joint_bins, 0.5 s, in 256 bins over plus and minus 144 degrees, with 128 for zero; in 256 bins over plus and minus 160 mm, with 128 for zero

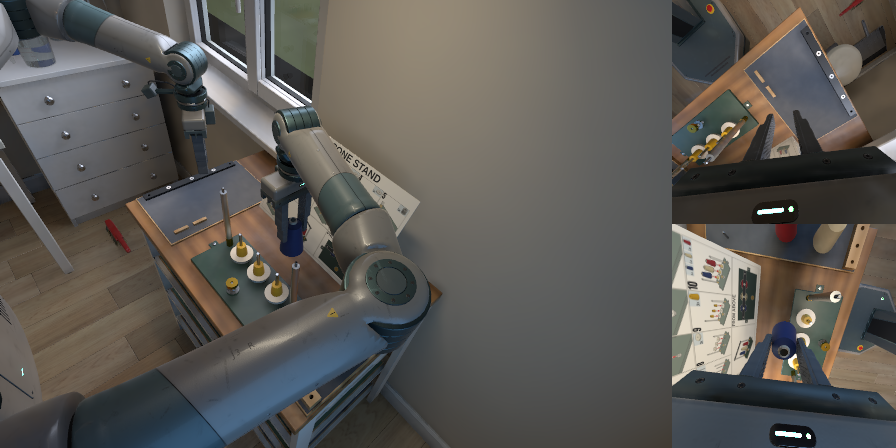R joints 91 13 -85 90 -90 95 -16, 610 13 193, 1 0 -100, -100 -5 -1, 45. L joints 112 56 -115 111 -81 79 27, 559 336 184, 0 -1 -100, 42 91 -1, 35. Torso joints 662. Base. Camera 269 -418 798, 52 46 -72, 75 -64 13

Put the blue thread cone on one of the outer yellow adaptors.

128 119 128 127 128 128 136 69 123 134 124 119 125 122 132 70 128 128 128 128
